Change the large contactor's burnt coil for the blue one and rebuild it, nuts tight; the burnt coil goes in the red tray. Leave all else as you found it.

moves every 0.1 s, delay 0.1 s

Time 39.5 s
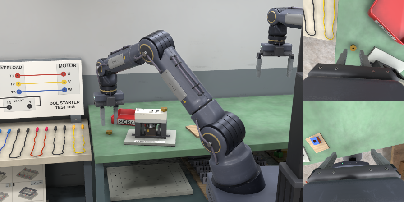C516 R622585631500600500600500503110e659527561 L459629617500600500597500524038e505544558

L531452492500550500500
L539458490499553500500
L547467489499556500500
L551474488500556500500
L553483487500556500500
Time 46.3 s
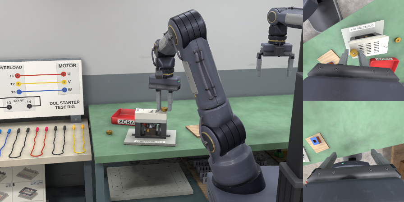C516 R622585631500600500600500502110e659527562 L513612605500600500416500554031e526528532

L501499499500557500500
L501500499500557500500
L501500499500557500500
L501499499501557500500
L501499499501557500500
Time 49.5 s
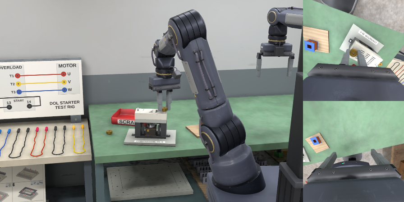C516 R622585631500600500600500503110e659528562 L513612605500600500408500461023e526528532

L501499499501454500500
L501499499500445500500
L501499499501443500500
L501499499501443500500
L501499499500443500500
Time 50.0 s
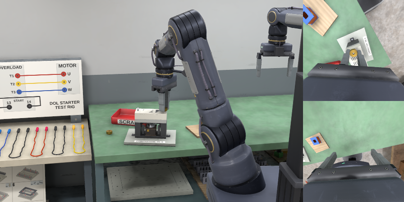C516 R622585631500600500600500503110e659527562 L513612605500600500456500410023e526528532

L501499499500443500500
L501499499500443500500
L501499499500444500500
L501499499500442500500
L501499499500442500500
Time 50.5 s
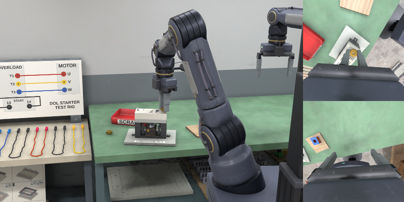C516 R622585631500600500600500503110e659527562 L513612605500600500563500422023e526528532

L501499499500443500500
L501499499500443500500
L501499499500443500500
L501499500500443500500
L501499500500443500500
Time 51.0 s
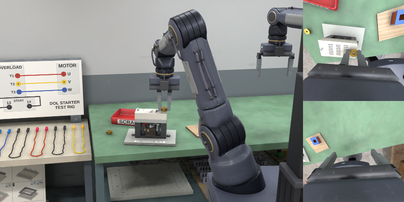C516 R622585631500600500600500503110e659528562 L513612605500600500600500503023e526528532

L501499499500444500500
L501499499500442500500
L501499499500443500500
L501499499500443500500
L501499499500444500500
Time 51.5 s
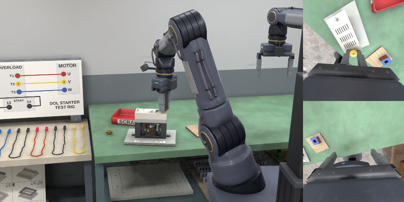C516 R622585631500600500600500503110e659528562 L513612605500600500548500588023e526528532

L501499499500444500500
L501499499500443500500
L501499499500443500500
L501499499500443500500
L501499499500443500500
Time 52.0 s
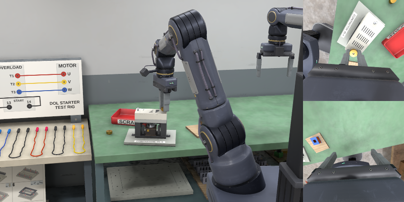C516 R622585631500600500600500503110e659528562 L513612605500600500442500581023e526528532

L501499499500443500500
L501499499500446500510
L501499499500461500508
hold
L501499499500516500500
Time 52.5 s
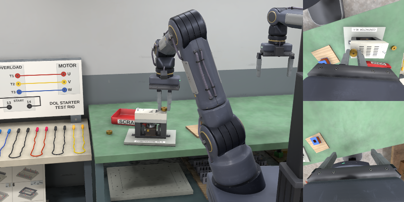C516 R622585631500600500600500503110e659527562 L513612605500600500400500509024e526528532

L501499499500542500500
L501499499500554500500
L500499499500557500500
L500499499500557500500
L500499499500556500500
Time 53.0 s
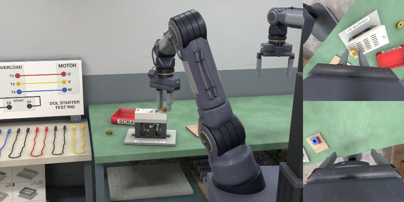C516 R622585631500600500600500503110e659527562 L513612605500600500429500571031e526528532

L501499499500556500500
L501499499500556500500
L501500499500556500500
L501500499500558500500
L500499499500557500500
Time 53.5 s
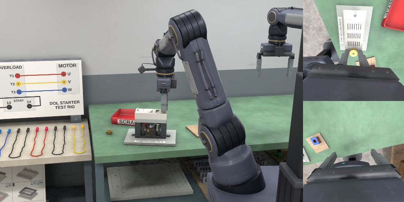C516 R622585631500600500600500503110e659528562 L513612605500600500524500597031e526528532

L500499499500558500500
L501499499500556500500
L501499499500557500500
L501499499500557500500
L500499499500557500500
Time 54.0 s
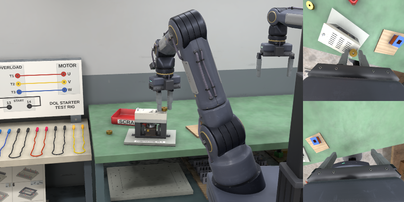C516 R622585631500600500600500503110e659528562 L513612605500600500598500520031e526528532

L500499499500558500500
L501499499500556500500
L501500499500557500500
L501500499501557500500
L500499499501557500500
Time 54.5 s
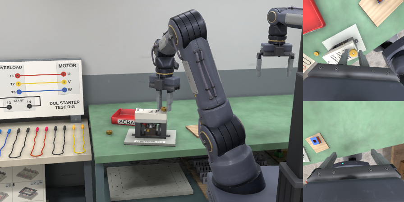C516 R622585631500600500600500503110e659528562 L513612605500600500568500427031e526528532

L500499499500557501500
L501499500500558501500
L501499500500557500500
L501499499500557500500
L501499498500556500500
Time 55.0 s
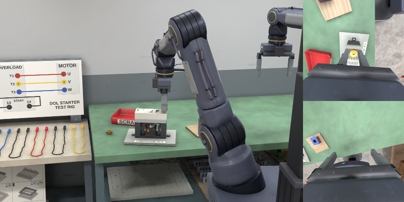C516 R622585631500600500600500502110e659528562 L513612605500600500471500404031e526528532

L501499499501557500500
L500499499501554500469
L500499499500538500500
L501499499500520500500
L501500499500508500500
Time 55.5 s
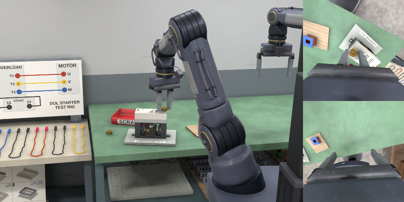C516 R622585631500600500600500503110e659528562 L513612605500600500411500455030e526528532

hold
hold
hold
hold
L501500499500477500500
L501500499500454500500
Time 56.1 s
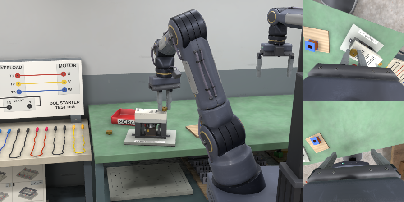C516 R622585631500600500600500503110e659527562 L513612605500600500409500460024e526528532

L501500499500443500500
L501500499500443500500
L501500499500442500500
L501500499500443500500
L501500499500442500500
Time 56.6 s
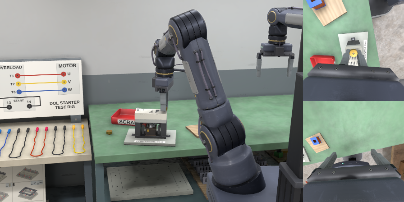C516 R622585631500600500600500503110e659528562 L513612605500600500485500401024e526528532

L501499499500442500500
L501500499500444500500
L501500499500444500500
L501500499500443500500
L501500499500442500500
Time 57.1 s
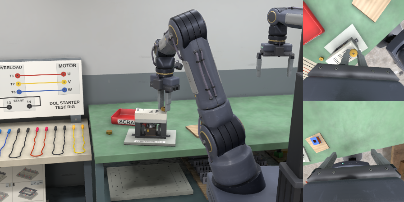C516 R622585631500600500600500503110e659528562 L513612605500600500577500437024e526528532

L501500499500443500500
L501500499500442500500
L501500499500443500500
L501500499500444500500
L501500499500444500500
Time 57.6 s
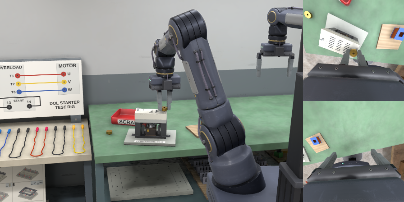C516 R622585631500600500600500503110e659528562 L513612605500600500590500543024e526528532

L501500499500443500500
L501500499500443500500
L501500499501444500500
L501500499501442500500
L501500499500443500500
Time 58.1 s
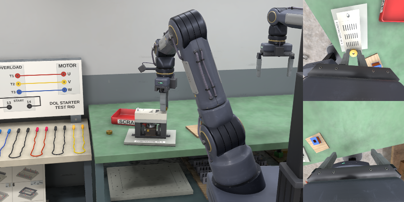C516 R622585631500600500600500503110e659528562 L513612605500600500510500600024e526528532

L501500499500442500500
L501499499501444500500
L501500499501443500500
L501500499500443500500
L501500499500444500500
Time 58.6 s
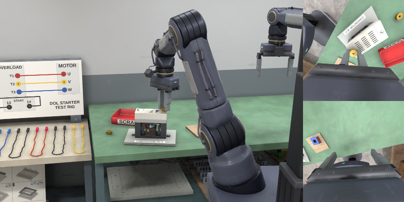C516 R622585631500600500600500502110e659528562 L513612605500600500426500567024e526528532

L501500499501447500510
L501500499500462500508
L501500499500483500500
L501500499501515500500
L501499499500542500500
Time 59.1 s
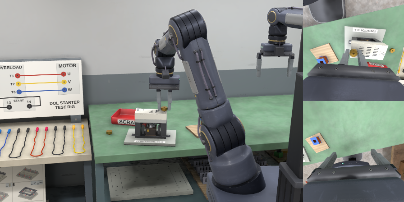C516 R622585631500600500600500503110e659528562 L513612605500600500402500519032e526528532

L500499500500554500500
L500499500500557500500
L500499499500556500500
L501499499500557500500
L501499499501556500500
